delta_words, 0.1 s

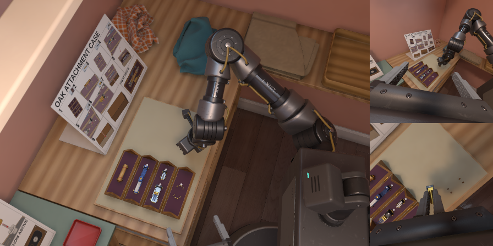R 28 1372 671, -24 93 27, 75 0 66, 10. L 37 1052 287, -29 37 88, 96 8 28, 110. Camera 1461, 1 88 48, 100 -2 0

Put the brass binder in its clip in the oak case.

R right 10 near 30 tipnear 1 cw 10 tipright 1 close 10 L right 0
